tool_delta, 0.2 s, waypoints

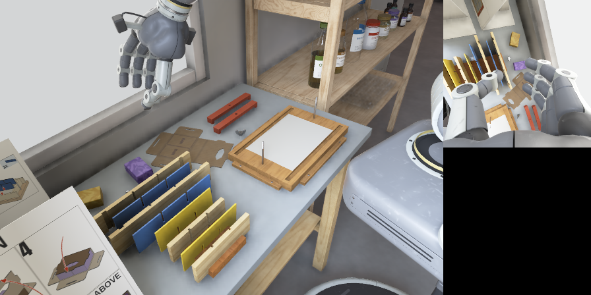R -192 338 645, -50 86 5, -43 -30 85, 42, tips 0 -41 176, 30 24 178, 0 24 178, -30 24 178. Camera 675, -4 62 78, 100 6 0

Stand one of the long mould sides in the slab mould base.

R507494533512481484485t500512500i500495500m500495500r500495500
